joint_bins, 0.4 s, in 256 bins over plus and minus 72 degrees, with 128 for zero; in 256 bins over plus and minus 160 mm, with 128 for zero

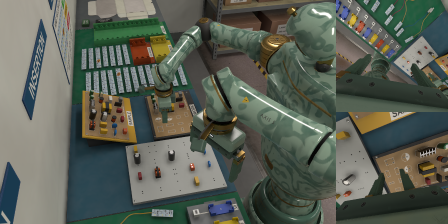R joints 92 61 -95 108 112 -96 82, 467 -309 73, -1 0 -100, -9 -100 0, 42. L joints 148 36 -113 104 162 -108 125, 437 165 359, 0 0 -100, 50 -87 0, 110. Torso joints 277. Base. Camera 627 589 931, -14 -72 -68, -98 20 -1

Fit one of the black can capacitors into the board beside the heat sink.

130 99 128 103 131 126 138 98 128 128 128 128 128 128 128 255 128 128 128 128
